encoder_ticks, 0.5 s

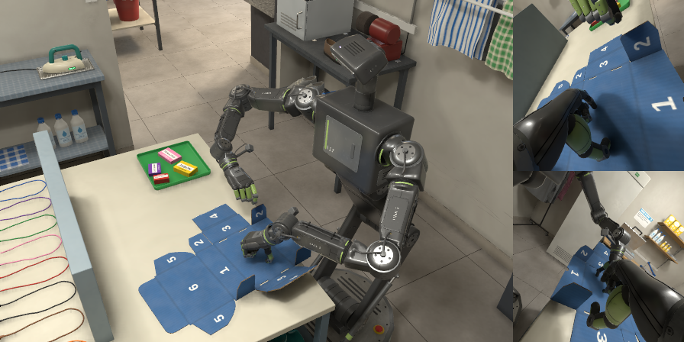R joints 51 71 -69 115 129 -43 -71, 359 -152 93, 3 40 -91, 8 91 40, 27, tips 16 18 106, 16 76 107, 6 44 74, -10 40 66, -22 39 60. L joints 58 31 -77 102 60 -54 4, 441 2 11, 1 0 -100, -44 90 0, 42, tips 15 -8 117, 14 -86 118, 6 -44 74, -10 -40 66, -22 -39 60. Torso joints 458. Base. Camera 1084 892 1180, -47 -65 -60, -81 59 0
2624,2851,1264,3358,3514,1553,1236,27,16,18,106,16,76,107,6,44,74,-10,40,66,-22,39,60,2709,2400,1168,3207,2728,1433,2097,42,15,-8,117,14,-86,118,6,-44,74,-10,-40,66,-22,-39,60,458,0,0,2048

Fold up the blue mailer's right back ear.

2735,2679,1225,3059,3430,1427,1272,28,16,17,106,16,76,108,6,44,74,-10,40,66,-21,39,60,2691,2401,1162,3198,2721,1452,2095,27,22,-14,117,15,-85,119,6,-43,74,-10,-40,66,-21,-39,60,457,0,0,2048
